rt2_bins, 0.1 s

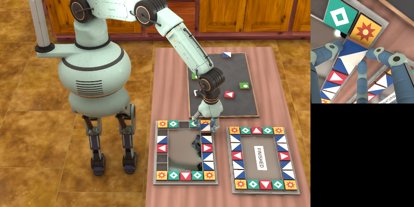R -445 -516 805, 0 -2 -100, 0 -100 2, 33, tips 0 -44 147, 13 8 146, -13 8 146. Base. Camera -1670 -380 2104, 72 5 -69, 3 -100 -4

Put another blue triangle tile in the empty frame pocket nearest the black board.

0 126 127 127 128 128 128 221 128 128 128 128 128 128 128 128 128 128 128 128
